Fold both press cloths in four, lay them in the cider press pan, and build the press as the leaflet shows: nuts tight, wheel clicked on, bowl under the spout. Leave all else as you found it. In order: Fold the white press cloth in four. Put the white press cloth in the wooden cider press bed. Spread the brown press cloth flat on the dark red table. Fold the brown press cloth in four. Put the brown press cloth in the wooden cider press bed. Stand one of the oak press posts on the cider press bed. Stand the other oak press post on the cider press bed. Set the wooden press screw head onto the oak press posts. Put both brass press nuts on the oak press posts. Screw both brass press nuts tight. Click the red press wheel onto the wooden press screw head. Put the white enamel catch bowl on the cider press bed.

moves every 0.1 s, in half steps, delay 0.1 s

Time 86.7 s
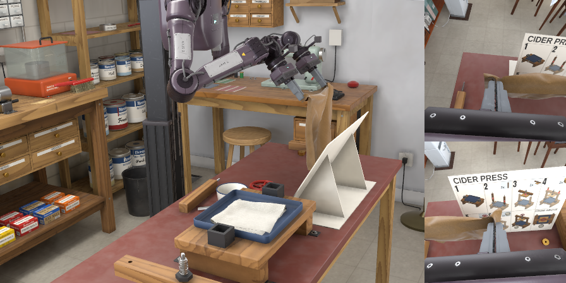C518 R572612700555578469450500413002e470587669 L601612750554578469450500414002e504601818

R465576521508500512500 L466578521506500512500
R450574530508500512500 L450574532508500512500
R438572539508500512500 L436570539507500514500
R433570540507500514500 L433570540507500514500
R433570540509500514500e499494494 L434570538509500514500
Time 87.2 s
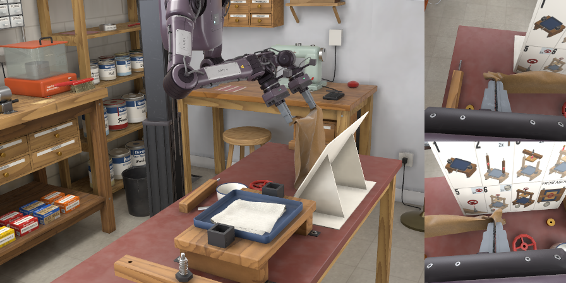C518 R561634706545585474450500414002e469583663 L590634756545586474450500413002e492600821

R433572540509500514500e504492493 L434570538509500514500
R436572539509500514500e503496495 L435572541507500514500
R433570540509500514500e502500498 L433572540507500514500
R433570540508500512500e503504503 L432570538507500514500
R433570542508500512500e503506507 L433568540508500512500
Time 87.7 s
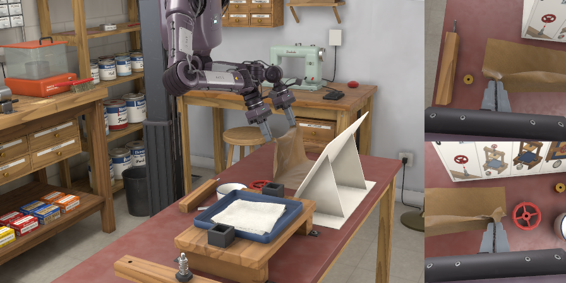C518 R543654716533592481449500414002e470581661 L572654767533593481450500413002e478598826

R433568540509498514500e502510511 L433568540509500512500
R433568540509498514500e501514515 L434570538509500514500
R433570540507500514500 L434570538507500514500
R433570540507500514500 L434568538507500514500
R436566539509500512500 L434566538507500514500
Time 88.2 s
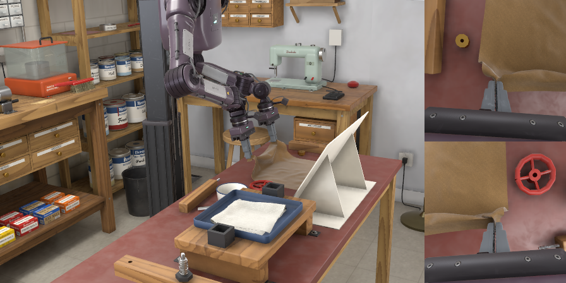C518 R524674727521597488450500414002e471584664 L553674778521597488450500413002e469594829

R441556534508500510500 L443556534506500512500
R451544528506500510500 L453544528506500510500
R460532524504500509500 L457534525505500507500
R465524521505500507513 L466526521503500505513
R476514507 L483514519
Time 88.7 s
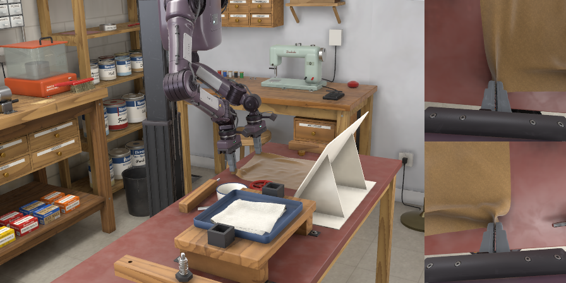C518 R510688736510599494450500414002e469588670 L539689786510599494450500413002e464592830

R485504493500500500528e504494493 L500504516502500502528
R491500486500500500500 L507500514
R493500486500500500526 L507500514500500500527
R491500486 L507498514
R491494488500500500505 L507492514500500500505
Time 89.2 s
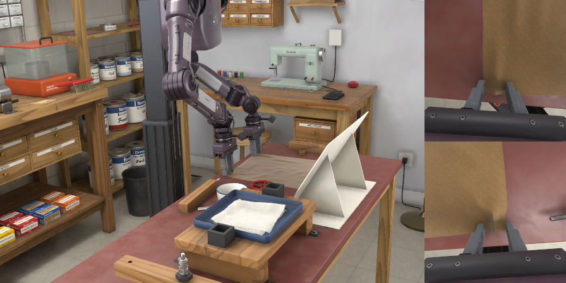C518 R506690734509599495450500414044e468587669 L538691791508600495450500413044e464592830

R492470488 L507470514
R495448487500498500500 L508450512500504500500
R503450486500482502500 L514450501500518500500
R518460486500466502500 L522460493502534500500
R533472483500452502500e520488486 L533472483504548501500
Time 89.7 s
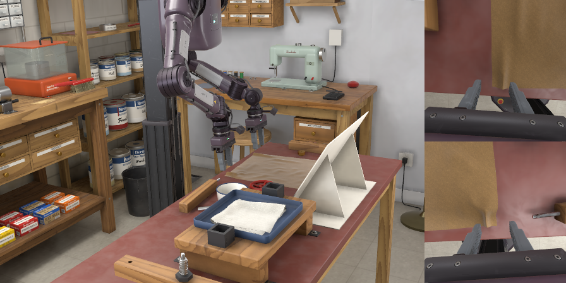C518 R504682731509600495455500411049e465583663 L541682793508600495445500416049e462591833

R539482480497444503503e531492491 L538482476504556501503
R544484479497440505500e534496493 L541486474504560501500
R541484481499440506504 L538484476504560501504
R539484480499440504500 L536482475504560501500
R539484480499440504500 L536484475504560501500
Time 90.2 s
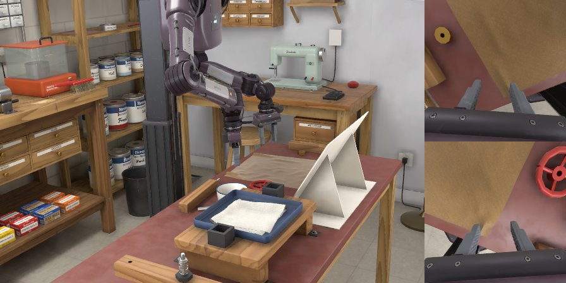C518 R515676725507600499506498400053e472580660 L551676787505600495410502456053e475595836

R540484478497440505500 L536484475504560501500
R542484479497440505500 L538484476504562501500
R540484478499440504500 L539482474504562501500
R539484480499440504503 L539482474503560503503
R539484480497440503500e548484497 L536484475503558503500
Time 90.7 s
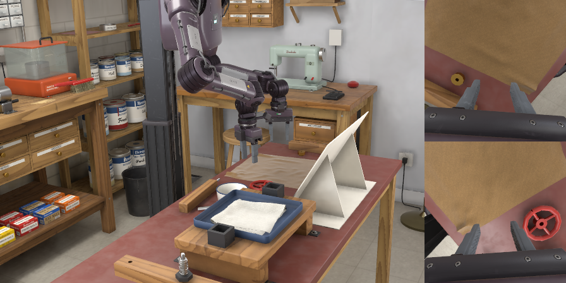C518 R527672719503600501561499421053e483578659 L562672780502600498401502514053e489599831

R537484482497444503500 L534486477502554500500
R521490488499466504500 L522490486500534500500
R504496499 L507494497500512500500
hold
hold
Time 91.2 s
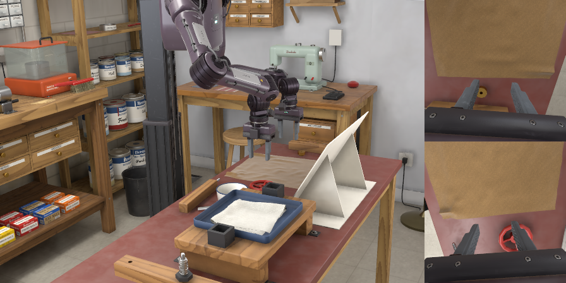C518 R535669715500600500586500450056e491575658 L569669775500600500414500551056e498601826

hold
R500500500
hold
hold
hold
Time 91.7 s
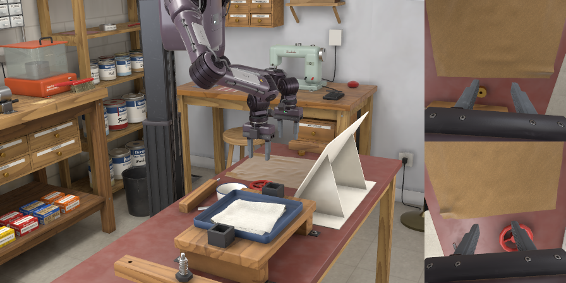C518 R535669715500600500586500449056e491575658 L569669775500600500414500550056e498601826

hold
L498500502
hold
R498498502
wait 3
R500526502500498500500 L501526506
R500554502 L502554509
R500562502 L504562511500498500500
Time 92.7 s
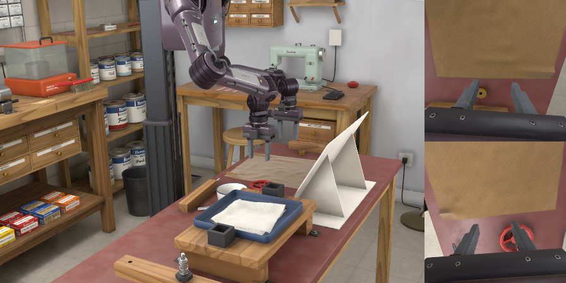C518 R535671715500600500586500450056e491575659 L569671775500600500414500550056e499601827

R500560500 L502560509
R498558500 L501556506
R500550500 L500552508
R500538502 L501538504
R498526502 L500526502
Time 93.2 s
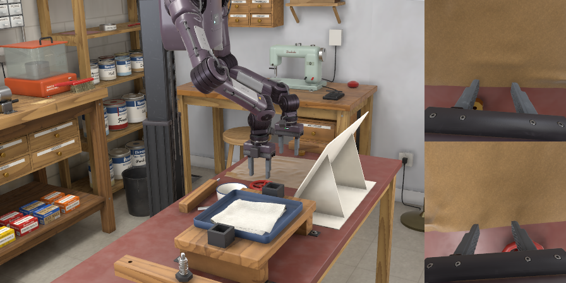C518 R535688715500600500587500450056e491580664 L570688777500600500413500550056e507600830

R498512500 L498512502
hold
hold
hold
R498502502498498500490 L497506503500500500490
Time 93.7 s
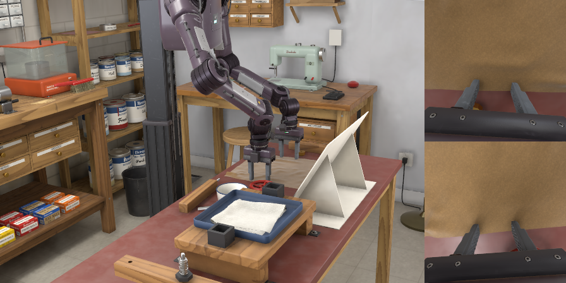C518 R535691715500600500587500450056e492581665 L571691777500600500413500550056e508600829

R498502502498498500490 L497506503500500500490
R498502500500500500490 L497506503500500500490
hold
L495506503500500500490
R498502500500500500490 L495506503500500500490
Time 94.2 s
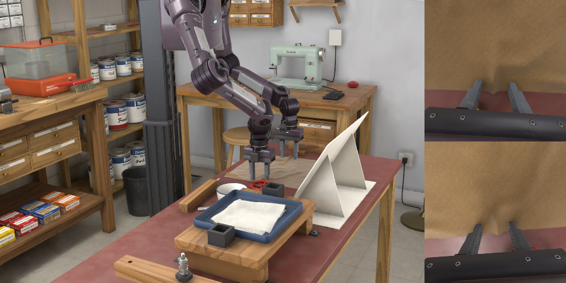C518 R535691715500600500587500450047e492581665 L571691777500600500413500550046e508600829

R498502500500500500490 L497506503500500500490
R498502500500500500490 L497506503500500500490
R498502500498500500490 L497506503500498500490
R498502500498500500490 L495506503500498500490
R498502502500500500490 L495506503500500500490
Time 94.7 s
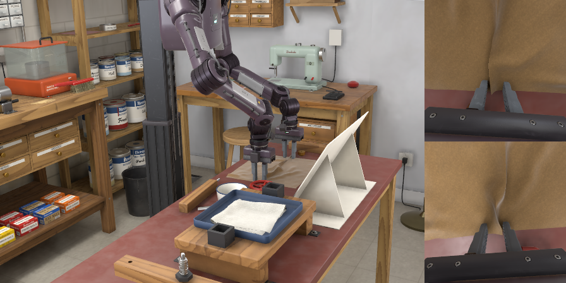C518 R535691715500600500587500451020e492581665 L571691777500600500413500549022e508600829

R498502500500500500491 L495506503500500500490
R498502500500500500492 L496506501500500500491
R498502500500502500495 L498506502500500500494
L497506503
hold
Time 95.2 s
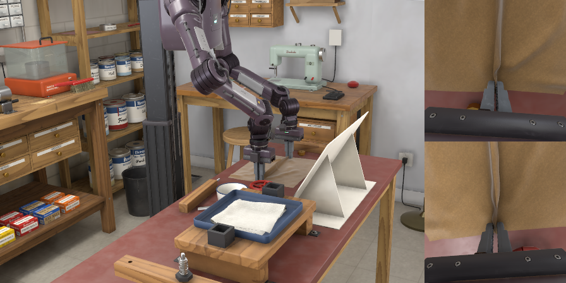C518 R535691715500600500587500450007e492581665 L571691777500600500413500550003e508600829

hold
hold
hold
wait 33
R506468493497502497500 L513470489498504498500
R512436484494506492500 L528436476495508493500e494500490
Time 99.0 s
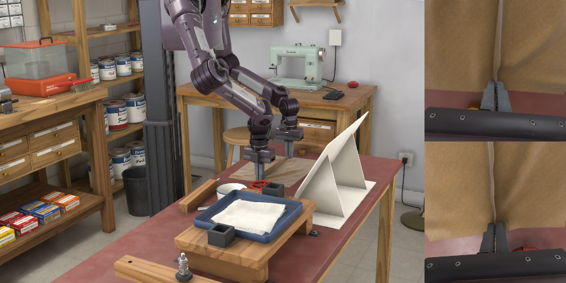C518 R535691715500600500587500450002e492581665 L571691777500600500413500550003e508600829

R517422481494510490500 L536420467494510490495
R517424481494510490500 L533422464494510490500
R521426480494510492500e503478478 L542424460494512490500
R525430479494512492500e510480484 L546430459494512492500
R528432476494512492500 L547434455494512492500
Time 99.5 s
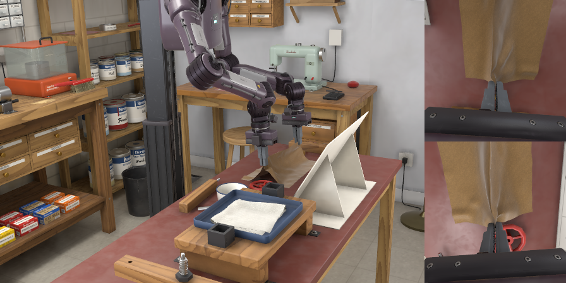C518 R540672710508600495582490443002e489575658 L580672768508600494419510557002e508600826

R531434474492512492500 L549434456494512492500
R528436476492512492500 L549434456494512490500
R526436477494512492500 L547436455494510490500
R525444479494510492500 L542444458492510492500
R522460483494510492500e521484497 L537458465494510492500
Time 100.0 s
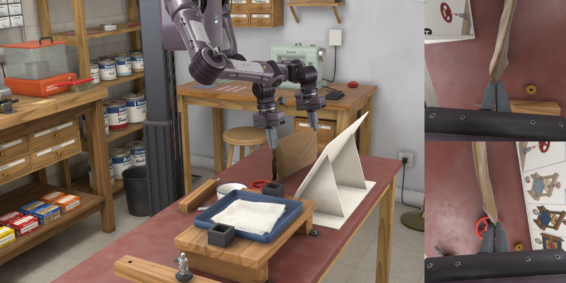C518 R548654703515598487573480435002e491570655 L594654755515598487426519565002e517598816

R510498492e515490499 L519498482497508495500
R495536505498502500500 L500538502
R479554522502500502500 L481554522500500502500
R465554535505500503500 L467552536503500505500
R458550542505500505500 L458552540505500505500
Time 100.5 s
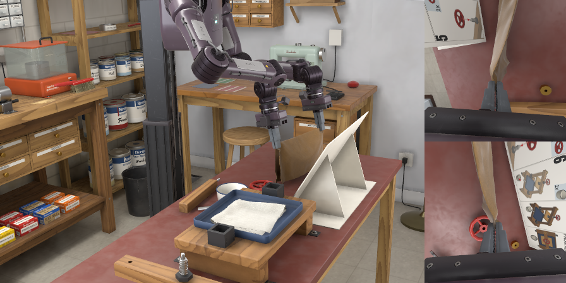C518 R549656702516597484570477432002e492570655 L598656752516597484430523568002e520597816

R458550542507500506500 L455550543507500506500
R458550542508500508500 L457550544506500508500
R457550544508500508500 L458550542508500508500
R458548542506500508500 L458550542508500508500
R456548541506500508500 L457550544508500508500
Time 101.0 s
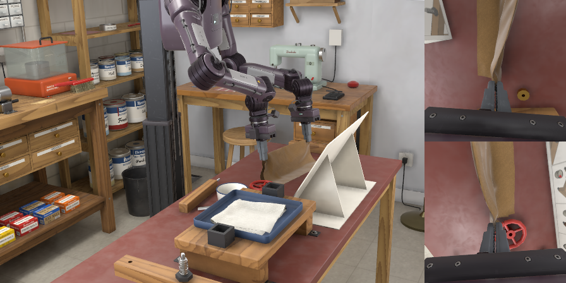C518 R538671713509599490571487431002e490576660 L586670763510599490429514569002e515599824

R455550543509500506500 L455550543508500508500
R455550543509500506500 L458548542508500508500
R458548540508500508500 L458548540506500508500
R461544538508500508500 L461544538506500508500e485500513
R466534533 L465534535
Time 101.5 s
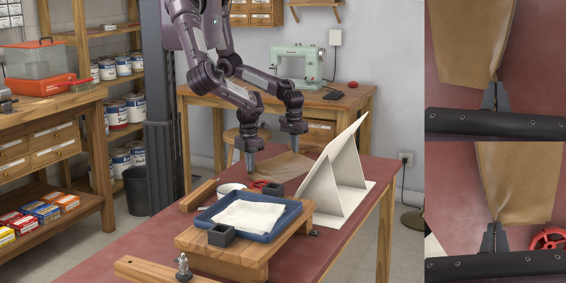C518 R526685725502600498572497430002e488582665 L575684774502600498429503570002e511599830

R473522527502500500512 L472524524502500500512
R484512515 L484512515
L495502505500500500500
hold
hold
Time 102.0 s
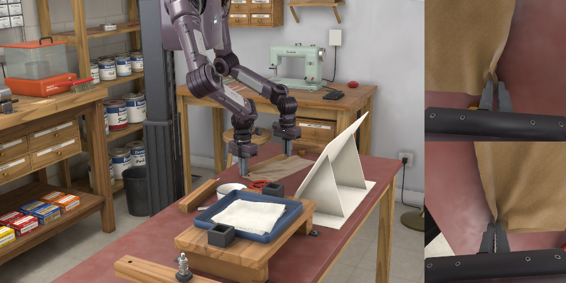C518 R520690730500600500572500430009e487585669 L569690780500600500428500570014e508599833

R498498500
hold
L498498502
hold
hold
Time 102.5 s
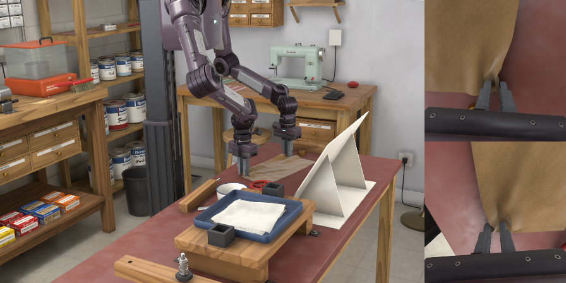C518 R520690730500600500572500430014e487585668 L569690780500600500428500570014e508599833

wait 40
R495500503 L495498503
R482496514e503502503 L482496514
R471488528e501504504 L471490528
R475464527 L469466528
R486442515500496500507 L475442519500496500507
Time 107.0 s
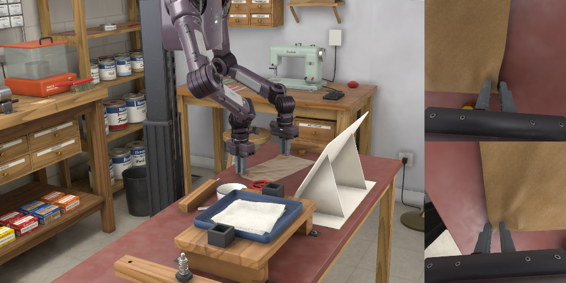C518 R517689733500600500572500430014e487585669 L566689783500600500428500570014e504599836

R524446495500478500500 L474446504500480500500
R559464476498460500514 L471462491500460500514
R584476466500448500500 L471476483500446502500
R593482462500442502520 L470484481500442502508
R592486464500442502500 L466488478502442500500
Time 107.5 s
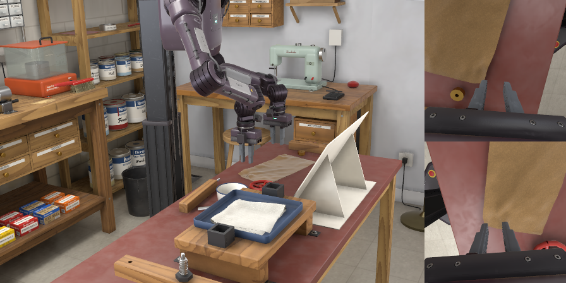C518 R527678731501600500588499452028e492582667 L559677783500600499412500548028e491599836

R587486469500442500508 L465490472500440500508
R578490481498440500500e559472511 L468492468500440500500
R571494494498440500508e561476522 L472494463500442500508
R562498508500442500500e553482529 L475498457500442500500
R551500520500442500508 L478500454500442500508
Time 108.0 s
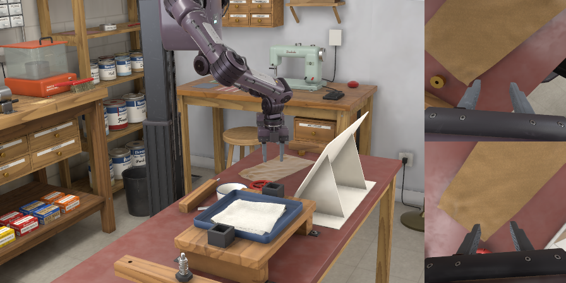C518 R550675724500600500600500508053e509575670 L550675775500600500400500493052e486598835

R545502527500440498500 L479502450500442500500
R545502529500440498507 L479504446500442500508
R545502529500442500500 L480504444500442498500
R541502528500446500500 L481502448500446498500
R525500518498466500500 L488500471500466500500
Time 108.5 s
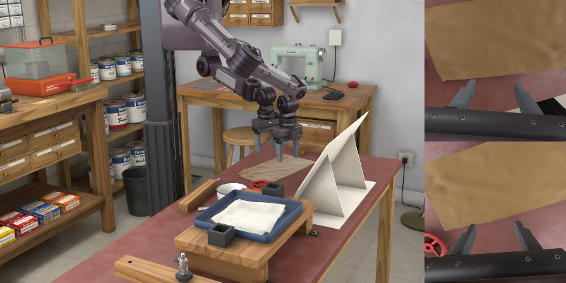C518 R564676731500600500580500561068e521571680 L545676761500600500420500440068e489600829

L496500491
L496500499
hold
hold
hold
